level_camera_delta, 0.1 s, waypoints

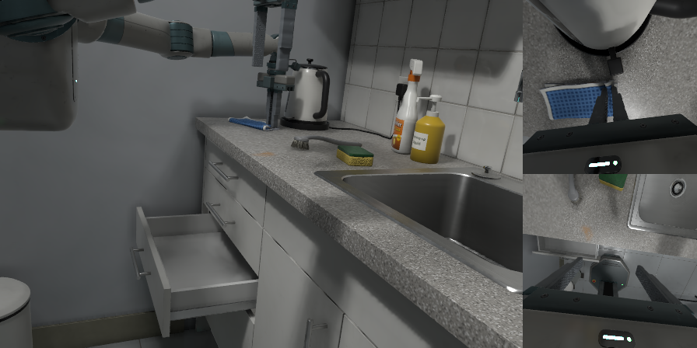R 19 26 983, 0 100 0, 37 0 -93, 128. L 56 239 1493, 0 100 0, 73 0 -69, 10. Camera 1168, 2 27 96, 100 -9 0

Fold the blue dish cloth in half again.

R500500500500500500500 L498485503500500500495
